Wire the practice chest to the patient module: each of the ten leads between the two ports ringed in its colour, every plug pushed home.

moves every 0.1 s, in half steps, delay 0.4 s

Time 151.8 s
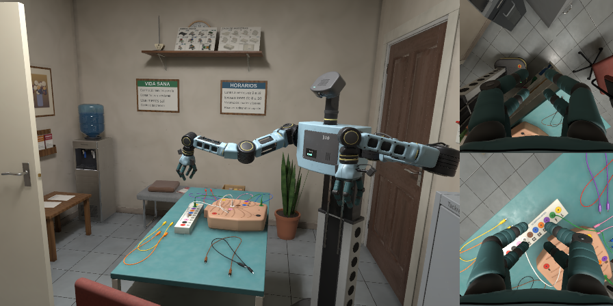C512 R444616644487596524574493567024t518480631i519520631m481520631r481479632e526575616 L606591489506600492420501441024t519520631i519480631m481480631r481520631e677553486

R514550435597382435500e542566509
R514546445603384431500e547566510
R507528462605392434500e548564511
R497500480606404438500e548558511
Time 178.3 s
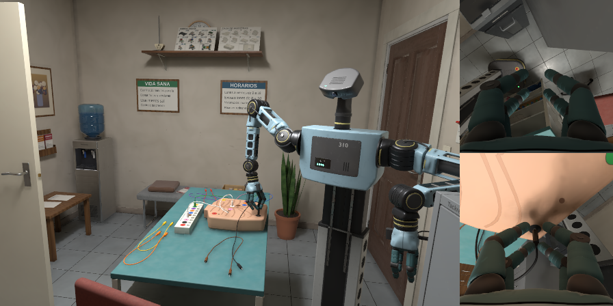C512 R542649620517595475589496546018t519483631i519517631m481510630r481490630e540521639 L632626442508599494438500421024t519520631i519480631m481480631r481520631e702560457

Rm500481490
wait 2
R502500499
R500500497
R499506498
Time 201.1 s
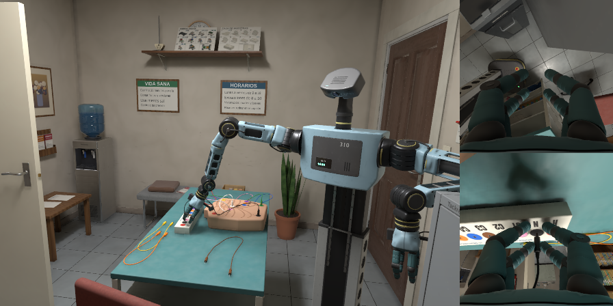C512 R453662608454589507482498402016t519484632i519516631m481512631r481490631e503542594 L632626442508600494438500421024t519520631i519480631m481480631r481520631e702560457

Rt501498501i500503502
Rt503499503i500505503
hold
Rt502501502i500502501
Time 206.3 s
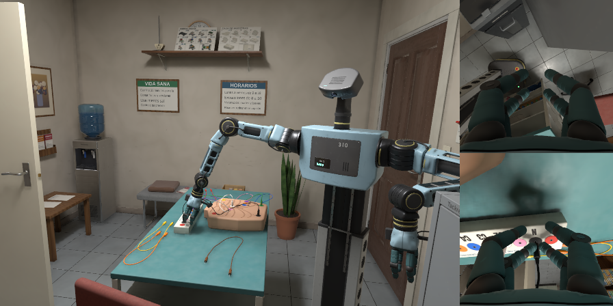C512 R454663607473596502480496402031t512476632i519522633m481513630r481492629e505542605 L631626442508599494438500421024t519520631i519480631m481480631r481520631e702560457

hold
Rt501501500
hold
hold
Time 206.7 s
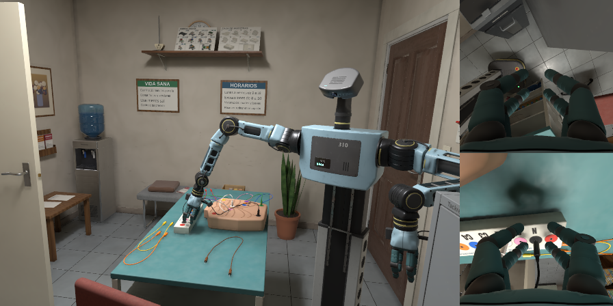C512 R455662607473596502481496402034t517475631i519524631m481523631r481478631e505541605 L632626442508599494438500421024t519520631i519480631m481480631r481520631e702560457

Rt500504499i500494499m500495499r500505499
Rt500516495i500477492m500478492r500522493
Rt500506498i500492498m500492498r500508498
Rt500517494i500476490m500476490r500524490
R503498500t500494503i500509504m500509504r500491504
R503496500t500493503
R498492501
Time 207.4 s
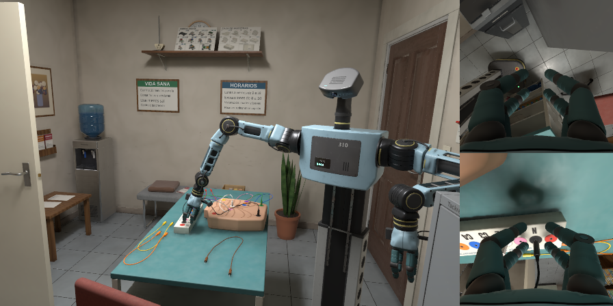C512 R455662607473596502481496402021t518481630i519518630m481518630r481482630e505541605 L632626442508599494438500421024t519520631i519480631m481480631r481520631e702560457

R494488502i500508502
R491484502
R490484503r500498500
R490482503
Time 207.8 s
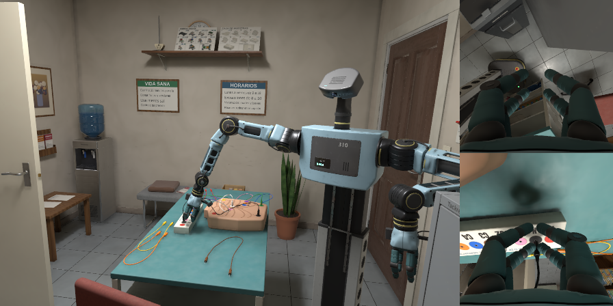C512 R455662607473596502481496402010t518485630i519512629m481512629r481488629e505541605 L632626442508599494438500421024t519520631i519480631m481480631r481520631e702560457

R488484504
R492486503
hold
hold
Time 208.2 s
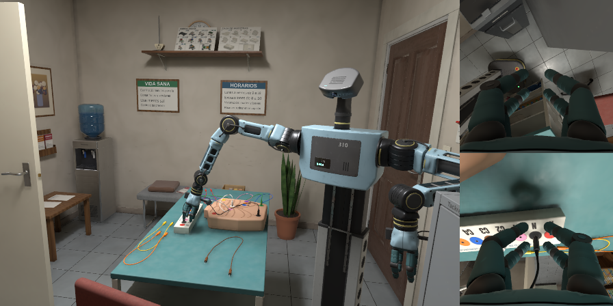C512 R453660607473596502481496402022t518481631i519519631m481519631r481481631e505540605 L632626442508599494438500421024t519520631i519480631m481480631r481520631e702560457

hold
Rt500503500i500497500m500492500r500507500
Rm500485497r500515497
Rm500485497r500515497
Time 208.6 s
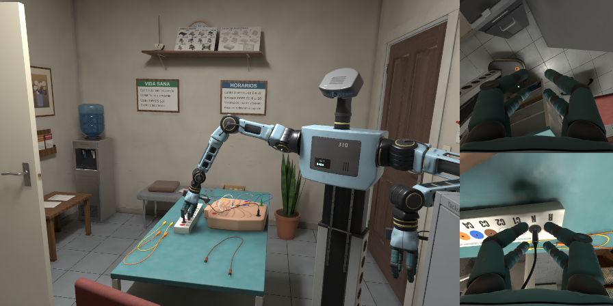C512 R451657608473596502481496402023t518481631i519519631m481519631r481480631e506539606 L632626442508599494438500421024t519520631i519480631m481480631r481520631e702560457

Ri500499500m500489497r500512497
Rm500492497r500510497
Rm500487494r500515494
Rm500483491r500517492
Rm500481490r500519490
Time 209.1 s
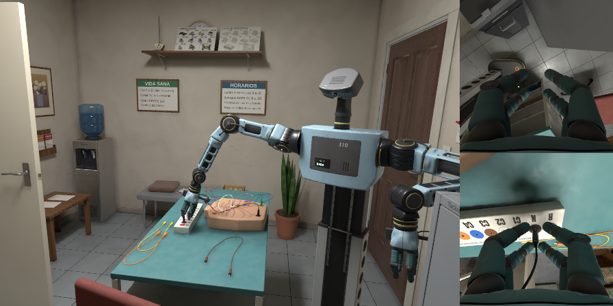C512 R451657608473596502481496402018t518483631i519517631m481509630r481490630e506539606 L632626442508599494438500421024t519520631i519480631m481480631r481520631e702560457

hold
hold
hold
R504500502
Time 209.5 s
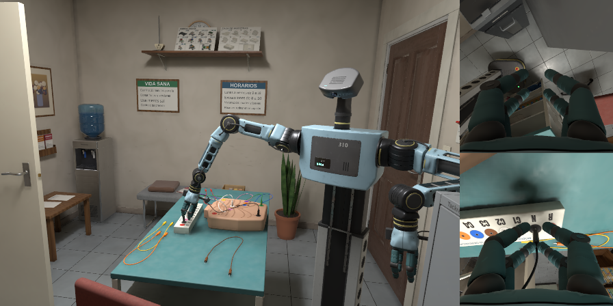C512 R451657608473596502480496402017t518484631i519517631m481508630r481492630e506539606 L632626442508599494438500421024t519520631i519480631m481480631r481520631e702560457

R502504503
R502508503
R500514503
R500516503
R501520504
R501522504
R499524506m500490496r500510496
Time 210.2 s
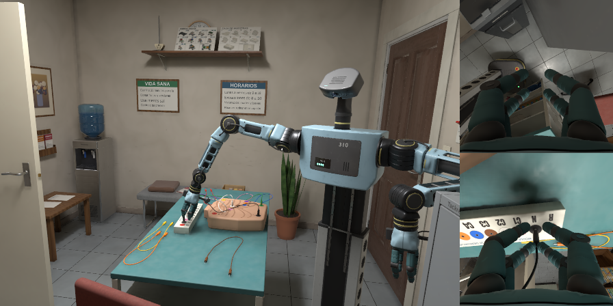C512 R451658608472596502481496402017t518484631i519517631m481508630r481492630e506539606 L632626442508599494438500421024t519520631i519480631m481480631r481520631e702560457

R499522506m500486494r500514493
R498522504m500483492r500517491
Rr500518491
R498516504m500482491
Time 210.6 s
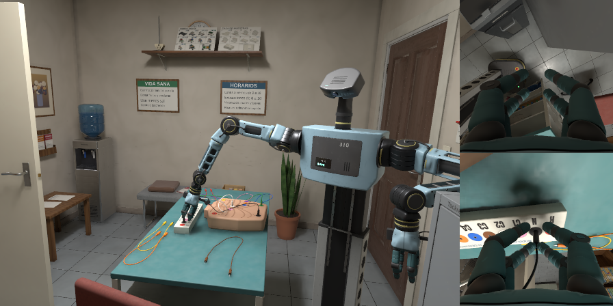C512 R451660608472596502481496402017t518484631i519517631m481508630r481492630e505541606 L632626442508599494438500421024t519520631i519480631m481480631r481520631e702560457

Rm500482490r500517492
hold
hold
R498518504
R500520503
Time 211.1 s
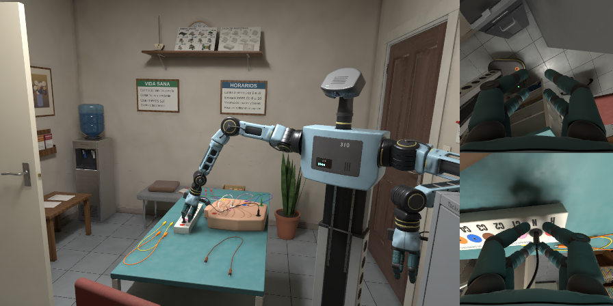C512 R451660608471596502481496402017t518484631i519517631m481509629r481492629e505542606 L633627441508600494438500421024t519520631i519480631m481480631r481520631e702560457

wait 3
Rt500497500i500503500m500512502r500485503
Rm500515503r500483503
Rm500516503r500481504
R500508503r500488502
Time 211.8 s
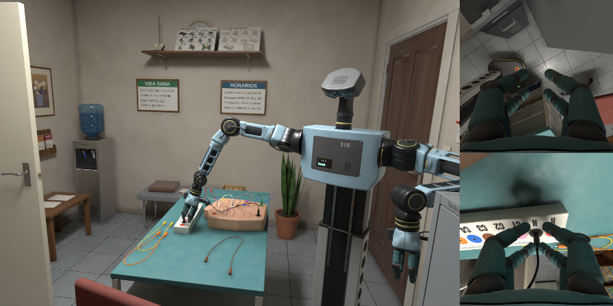C512 R451661608471596502481496402017t518484631i519517631m481509629r481493628e505543606 L633626442508600494438500421024t519520631i519480631m481480631r481520631e702560457

R507484500499500498500m500501500r500499500
R516462498t500498501m500497500r500504500
R524434495493506500500
R532418483487512500500m500497500r500503500
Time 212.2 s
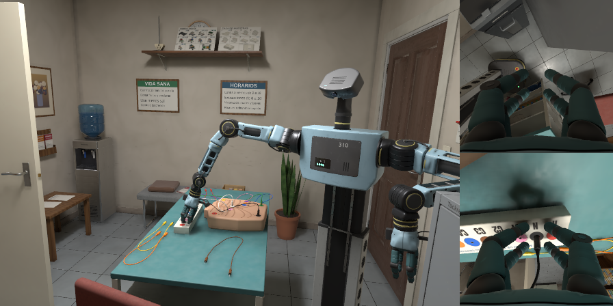C512 R451663608473596502480497402021t518482630i519519631m481522631r481478631e505544606 L631626442508599494438500421024t519520631i519480631m481480631r481520631e702560457

R543430448470528497500
R556452411457542492500
R558474387444552489500
R556482381441556484500
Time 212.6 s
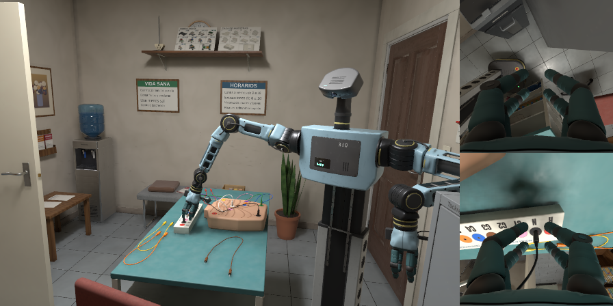C512 R453656607473596500479494402023t518480631i519520631m481521631r481479632e506538606 L632626442508599494438500421024t519520631i519480631m481480631r481520631e702560457

R551488385437556479500
R549490391438556474500
R547490395437554469500
R545490399439552465500
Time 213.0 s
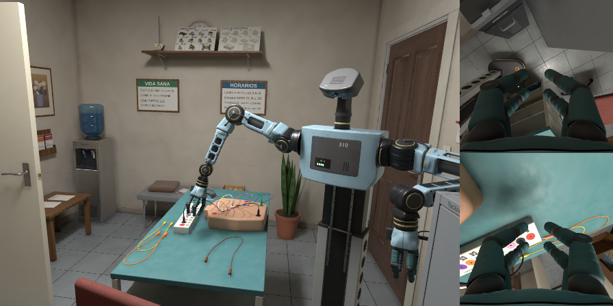C512 R462647592474595482455472415024t518480631i519520631m481520631r481480631e511528611 L632626442508599494438500421024t519520631i519480631m481480631r481520631e702560457

R543490401440550460500
R541494402441548457500
R543504401443544453500
R543516401443540450500
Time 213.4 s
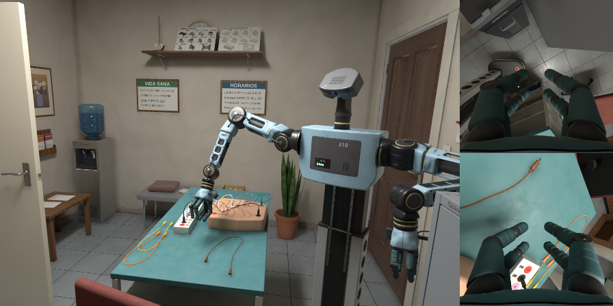C512 R470646574477588459428457445024t518480631i519520631m481520631r481480631e515532621 L632626442508599494438500421024t519520631i519480631m481480631r481520631e702560457

R538542414449534451500
R529564431455528453500
R515578454464522462500
R507578470473516470500
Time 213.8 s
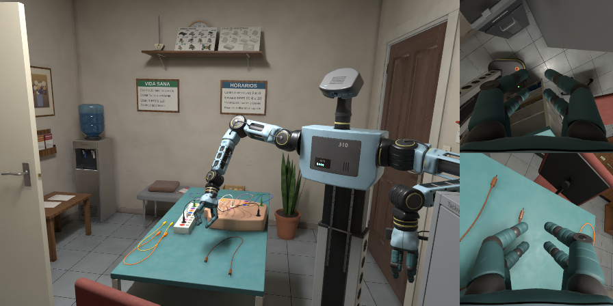C512 R478645554483572433406469490024t518480631i519520631m481520631r481480631e517544629 L632626442508599494438500421024t519520631i519480631m481480631r481520631e702560457

R502564483484510482500
R502546489
R501526494
hold
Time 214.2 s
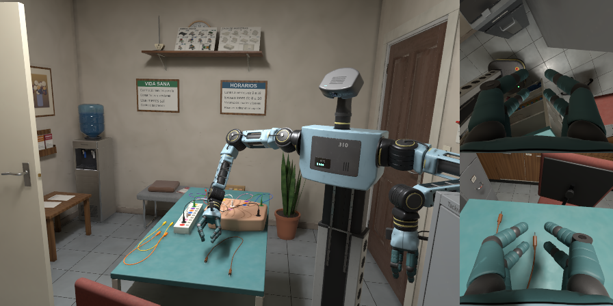C512 R483656541489556418401496511024t518480631i519520631m481520631r481480631e514561625 L632626442508599494438500421024t519520631i519480631m481480631r481520631e702560457

hold
hold
R500512497495498504500e496516485
R498526491491496504500e496532475
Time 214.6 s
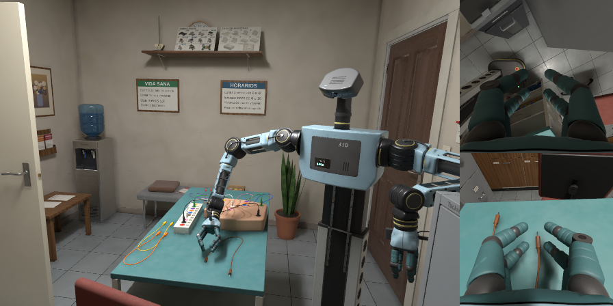C512 R483664539489552415401503514024t518480631i519520631m481520631r481480631e512571620 L632626442508599494438500421024t519520631i519480631m481480631r481520631e702560457

R497534490486494505500e499544468
R497534492486496505500
R500528497488496504500
R502520499491498504500
R503510500
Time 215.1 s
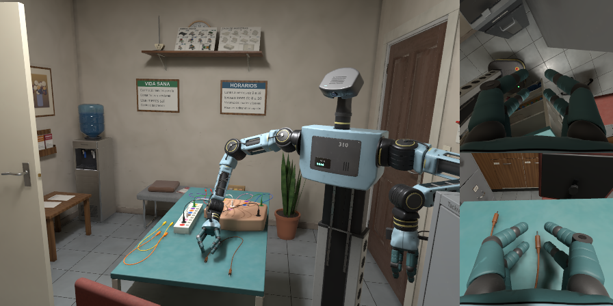C512 R483665539489551415401502514024t518480631i519520631m481520631r481480631e512573618 L632626442508599494438500421024t519520631i519480631m481480631r481520631e702560457

R503504500
hold
hold
hold
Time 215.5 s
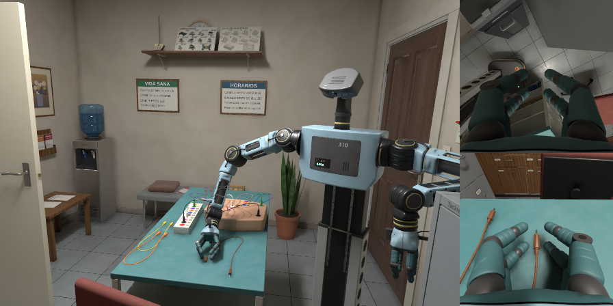C512 R482671537491543410401500510024t518480631i519520631m481520631r481480631e513580614 L632626442508599494438500421024t519520631i519480631m481480631r481520631e702560457

R501502502t500506500i500495500m500494500r500505500
R501500502
Rt500506500i500495500
Rt500506500i500495500m500494500r500506500
Rt500506500i500495500m500494500r500506500
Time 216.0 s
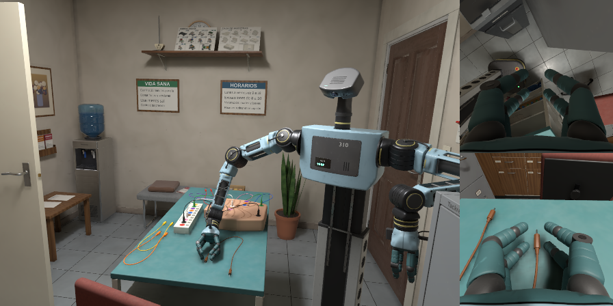C512 R482671537490542410401500510024t518480631i519520631m481520631r481480631e513581613 L632626442508599494438500421024t519520631i519480631m481480631r481520631e702560457

Rt500506500i500495500m500494500r500506500
Rt500506499i500495500m500494499r500507499
Rt500505499i500495500m500499499r500502499
Ri500495500m500499499
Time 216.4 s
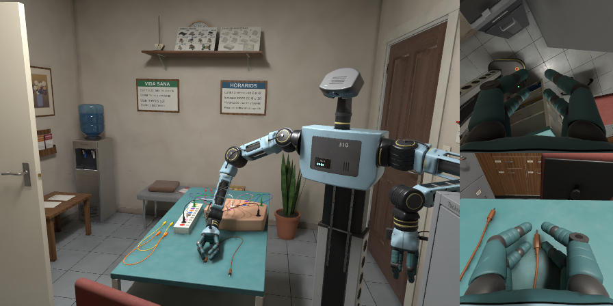C512 R482671537491542410401500510012t518487631i519515631m481515631r481484632e513581614 L632626442508599494438500421024t519520631i519480631m481480631r481520631e702560457

Rt500492500i500508500m500492496r500507498
Rt500489500m500485493r500516493
hold
Rm500488494
